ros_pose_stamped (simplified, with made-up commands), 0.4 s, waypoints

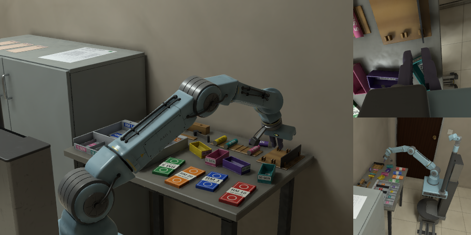R 795 -141 96, 40 0 -91, 1 -100 0, 14. Base. Camera -617 -851 724, 73 60 -32, 63 -78 -1
pose: {position: {x: 0.7948, y: -0.1414, z: 0.0962}, orientation: {x: -0.978, y: -0.007, z: -0.206, w: 0.001}}
gripper: {position: 0.0140}
base: {forward: 0.0000, left: 0.0000, turn_left: 0.000}

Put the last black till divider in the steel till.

pose: {position: {x: 0.8018, y: -0.1579, z: 0.0853}, orientation: {x: -0.978, y: -0.006, z: -0.208, w: 0.000}}
base: {forward: 0.0000, left: 0.0002, turn_left: 0.000}
